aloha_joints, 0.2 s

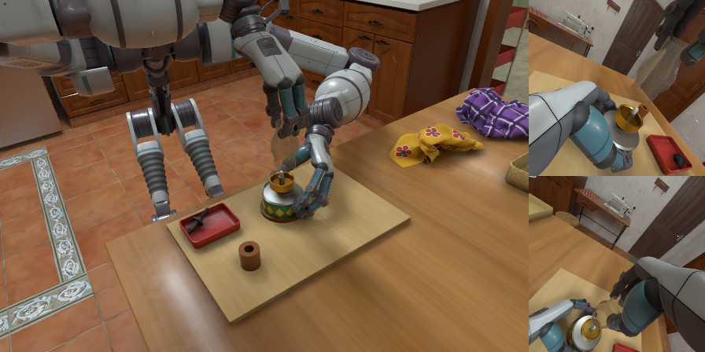R joints 148 18 -92 110 -107 86 -92, 672 144 1049, 2 0 -100, 100 8 2, 26, tips 21 32 153, 34 81 155, 9 77 154. L joints 55 67 -32 131 46 -30 94, 658 149 866, 17 -87 -47, -98 -19 -1, 84, tips 22 -7 153, 30 -111 155, 6 -111 154. Torso joints 293. Base. Camera 1278 -120 1388, -77 28 -57, 38 92 -7
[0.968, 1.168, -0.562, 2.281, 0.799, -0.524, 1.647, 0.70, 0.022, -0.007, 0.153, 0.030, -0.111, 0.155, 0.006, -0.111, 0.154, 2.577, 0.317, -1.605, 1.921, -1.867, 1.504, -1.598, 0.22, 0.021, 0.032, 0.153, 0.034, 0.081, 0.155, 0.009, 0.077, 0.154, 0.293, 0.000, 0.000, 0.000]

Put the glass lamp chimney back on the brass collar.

[0.966, 1.168, -0.562, 2.281, 0.798, -0.522, 1.647, 0.58, 0.022, -0.025, 0.153, 0.029, -0.100, 0.155, 0.007, -0.103, 0.154, 2.541, 0.350, -1.606, 1.966, -1.886, 1.444, -1.659, 0.10, 0.023, 0.044, 0.151, 0.033, 0.075, 0.153, 0.009, 0.074, 0.153, 0.293, 0.000, 0.000, 0.000]
